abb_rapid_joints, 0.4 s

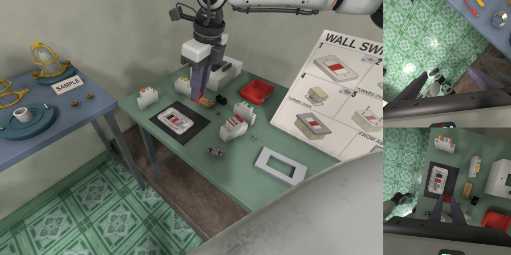R joints 114 50 -112 95 -77 79 18, 513 -270 122, 10 5 -99, 40 -92 0, 23. L joints 110 74 -90 113 -77 106 -75, 380 360 176, 0 0 -100, 90 -44 0, 128. Torso joints 339. Base. Head -29 48. Camera 139 -38 456, 58 -33 -74, -49 -87 0
T_ROB_R: MoveAbsJ [114.5,49.7,-112.3,94.6,-76.6,79.4,17.8], vmax, fine, tool0;
T_ROB_R: g_MoveTo 22.6;
T_ROB_L: MoveAbsJ [110.4,73.6,-90.3,112.7,-76.9,105.5,-75.1], vmax, fine, tool0;
T_ROB_L: g_MoveTo 128.0;
Set_torso [338.9];
Set_base [0.0,0.0,0.0];
Set_head [-29.2,48.0];

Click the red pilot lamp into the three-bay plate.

T_ROB_R: MoveAbsJ [108.5,37.2,-112.8,87.3,-77.9,73.3,28.9], vmax, fine, tool0;
T_ROB_R: g_MoveTo 0.3;
T_ROB_L: MoveAbsJ [110.6,73.6,-90.2,112.7,-76.7,105.7,-75.0], vmax, fine, tool0;
Set_torso [337.7];
Set_head [-29.0,48.0];
